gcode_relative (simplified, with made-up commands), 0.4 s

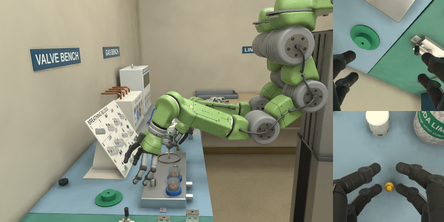R 517 -213 901, 46 -23 -86, -44 -90 0, 21, tips 18 -18 146, 18 19 147, -18 19 147, -18 -18 147. L 554 324 1001, 48 13 -87, -58 79 -20, 96, tips 18 56 147, 18 -56 147, -18 -56 146, -18 56 146. Base. Camera 269 1069 1407, 22 -94 -25, -98 -21 -3

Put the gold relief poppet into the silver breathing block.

T1 G91 G1 X-0.2 Y0.1 Z-7.2 A0.0 B0.0 C0.0 S5.7
T1 M100 (thumb) 0.0 6.0 0.0
T1 M100 (index) 0.0 -5.5 0.0
T1 M100 (middle) 0.0 -5.5 0.0
T1 M100 (ring) 0.0 5.5 0.0
T2 G91 G1 X0.0 Y0.0 Z0.0 A0.0 B0.0 C0.0 S96.1
